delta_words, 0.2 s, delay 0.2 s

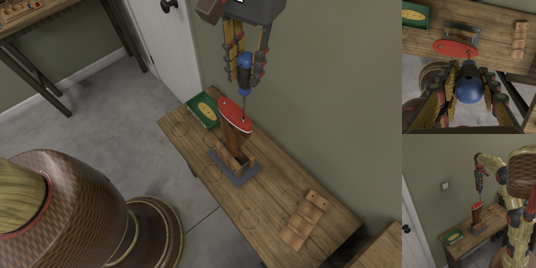R 45 315 317, 0 100 0, 76 0 -65, 30. Base. Camera 813, -12 86 51, 99 13 0

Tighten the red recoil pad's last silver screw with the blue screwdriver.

R left 1 down 5 near 1 tipaway 1 cw 54 close 30 B500500500
